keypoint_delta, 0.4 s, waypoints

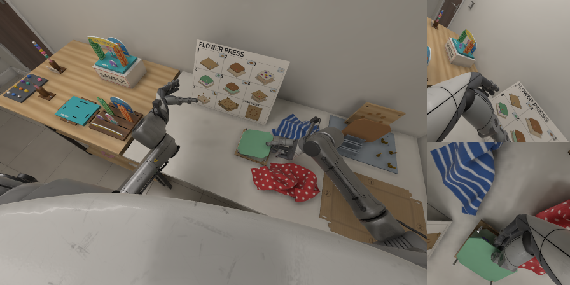R 246 680 349, -86 39 34, 36 92 -14, 1, tips 17 41 133, 26 58 135, 7 58 135, -11 46 60. L -109 486 484, 76 23 61, 64 -10 -76, 104, tips 9 10 133, 25 -112 135, 6 -113 135, -11 -113 131. Base. Camera 735, 0 88 47, 100 0 0

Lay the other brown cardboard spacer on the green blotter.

R499488501512534496532551488t499495501i500507500m500508500r500499506 L500500500500500500500500500 B500500500
